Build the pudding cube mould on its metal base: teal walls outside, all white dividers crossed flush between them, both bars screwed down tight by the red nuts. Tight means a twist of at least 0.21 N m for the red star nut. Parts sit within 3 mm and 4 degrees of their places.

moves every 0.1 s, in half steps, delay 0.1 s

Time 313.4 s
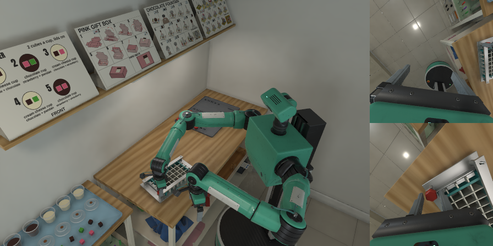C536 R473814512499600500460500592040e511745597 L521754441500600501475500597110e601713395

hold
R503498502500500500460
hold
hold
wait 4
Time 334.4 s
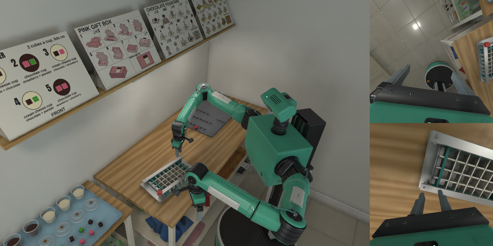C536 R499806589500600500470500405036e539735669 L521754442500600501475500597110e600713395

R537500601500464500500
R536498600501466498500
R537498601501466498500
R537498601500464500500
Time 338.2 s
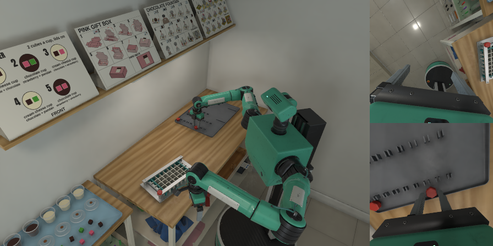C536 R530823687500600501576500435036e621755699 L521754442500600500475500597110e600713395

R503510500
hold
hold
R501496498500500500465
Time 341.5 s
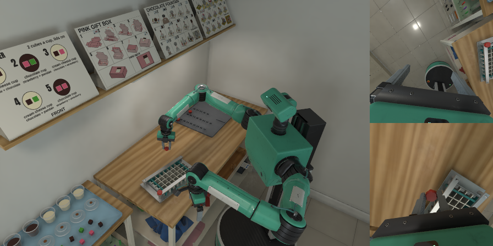C536 R477800589500600501600500493030e533734662 L521754442500600500475500597110e601713395

R451498410502484501500
R451498410499482502500
R450498409499482502500
R451498410499484502500
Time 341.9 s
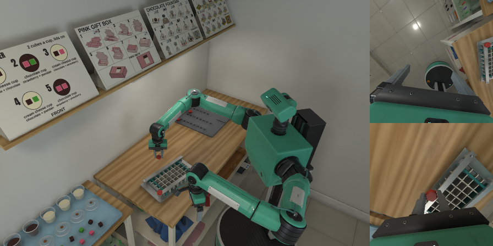C536 R466800568500600501600500506030e521734643 L521754442500600500475500597110e601713395

R451496410499484502500
R452496416500484503500
R457498422500484503500
R466500437499488502500
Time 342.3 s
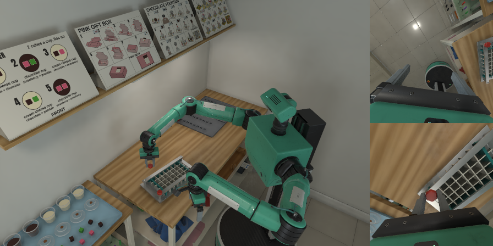C536 R455800549500600501598500518030e514735621 L521754442500600500475500597110e601713395

R475500454499492502500
R484500475499494502500
R492498488499492502500
R497498498499466502500
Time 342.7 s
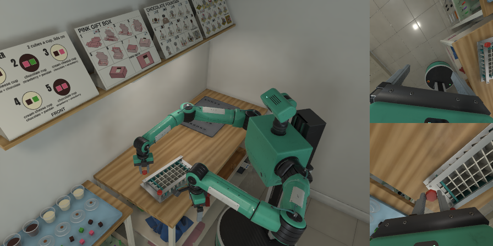C536 R449800537500600500597500526030e512737607 L521754441500600501475500597110e601713395

R500498500500438500500e500498487
R502498501500428500500
R502496501502432501500
R503498502500456500500
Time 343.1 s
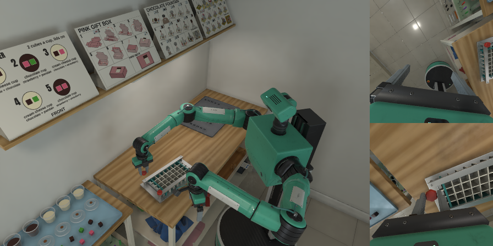C536 R448800536500600500580500561030e512737605 L521754442500600501475500597110e601713395

R503498502500484500500
hold
hold
hold
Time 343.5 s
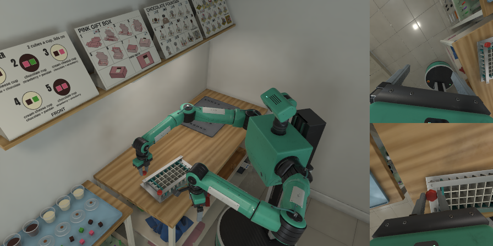C536 R448800536499600500566500575030e512737605 L521754441500600501475500597110e601713395

hold
R502498504
hold
R502498504
hold
R503498502
hold
R502498501500482500500
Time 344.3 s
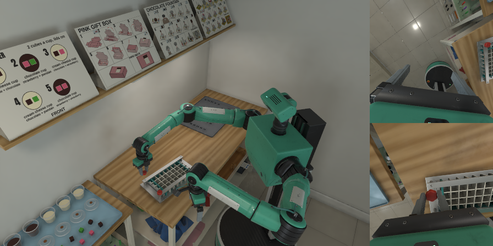C536 R448800537499600500566500575030e512737606 L521754441500600501475500597110e601713395

R502498501500452500500
R503498502500448500500
R503498502500474500500
R502498501500494500500
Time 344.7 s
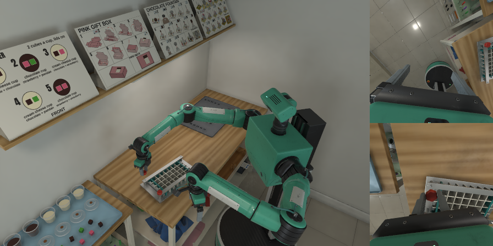C536 R448800537499600500543500590030e512737606 L521754441500600501475500597110e601713395

hold
hold
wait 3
R502514504
R502528504499500502500
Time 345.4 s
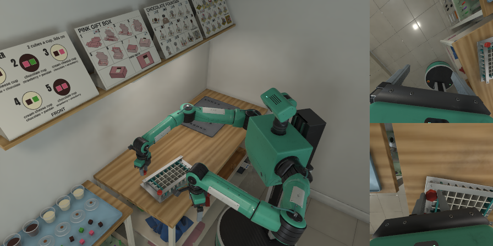C536 R448800537500600501542500591030e512738606 L521754441500600501475500597110e601713395

R500536503
R502534501
R503526502
R503518502
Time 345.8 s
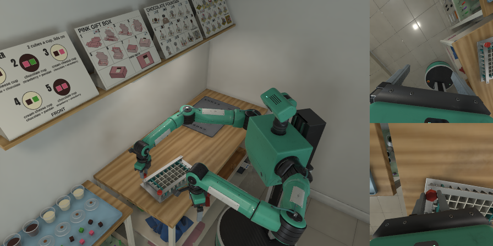C536 R448808537499600500542500591030e511741606 L521754442500600501475500597110e601713395

R502514501
R502510501
R502508501
R503508502
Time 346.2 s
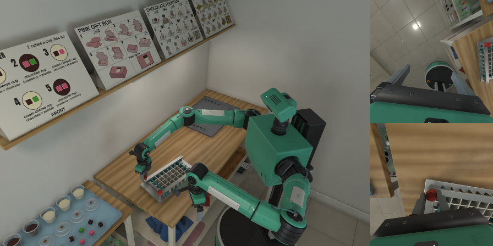C536 R448811537499600500542500591030e511743606 L521754441500600501475500597110e601713395

R503508502
R502506501
hold
R503500502
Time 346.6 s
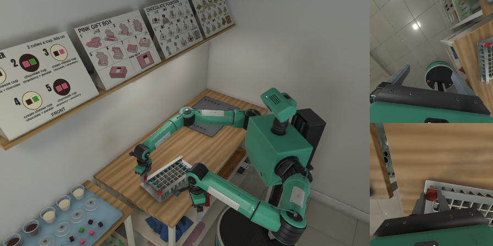C536 R448813537499600500542500591031e511744606 L521754441500600501475500597110e601713395

hold
hold
R503500502498542499500
R503500502498586499500
R503500502500604500500
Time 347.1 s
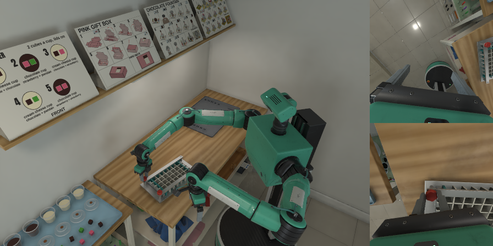C536 R448813537499600500561501579030e511744606 L521754441500600501475500597110e601713395

R502500501500602500500
R502500501500602500500
R502500501500604500500
R502500501497604500500e499496492 Le496502502
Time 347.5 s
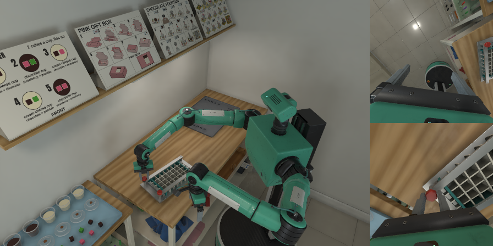C536 R448813537499600500599501513030e511744605 L521754442500600501475500597110e601713395

R502500501499602502500
R502500501500602500500
R502500501500602500500
R500500503500604500500
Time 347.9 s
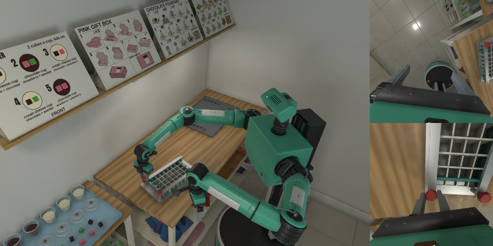C536 R449813537500600500580501439030e511742605 L521754441500600501475500597110e601713395

R499500502499602502500
R499500502499604502500
R499500502499604502500
R499500502500602500500
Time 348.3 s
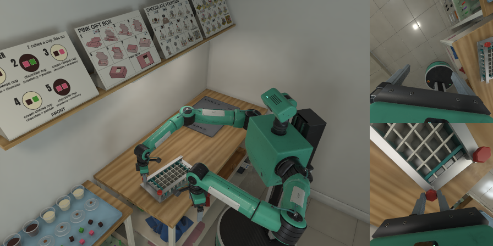C536 R449813537499600500513500401030e511742605 L521754441500600501475500597110e601713395

R499500504498602499500e501496493
R499500504499604502500
R499500504499602502500
R499500504500602500500
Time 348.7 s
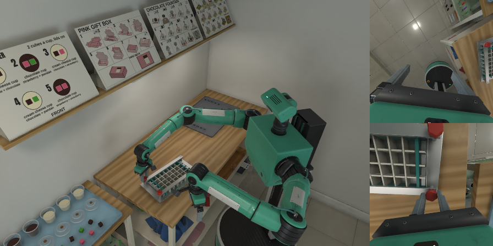C536 R449813537500600500440500420030e511740605 L521754441500600501475500597110e601713395

R499500504500604500500
R499500504500602500500
R501500506500604500500
R501500506500602500500
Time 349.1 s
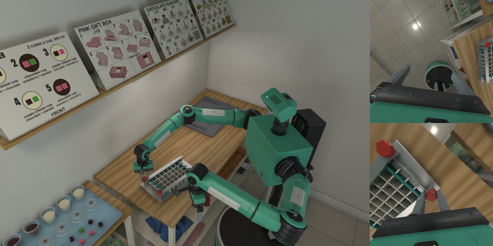C536 R448813537500600499401499486030e511739604 L521754441500600501475500597110e601713395

R501500506500594500500
R501500506500560500500
R501500506500522500500
hold
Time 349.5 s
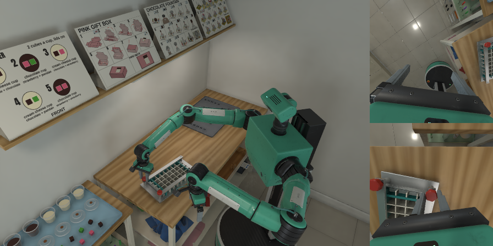C536 R448813537499600499408499540030e511738604 L521754441500600501475500597110e601713395

hold
R501500506501498498510
hold
hold
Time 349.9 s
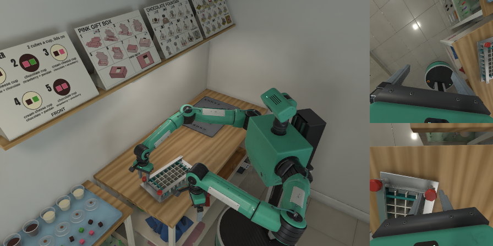C536 R448814537500600500409500541040e511738604 L521754441500600501475500597110e601713395

hold
R503496500499492502500
R503496500499456502500
R503498502502416501500e499504492
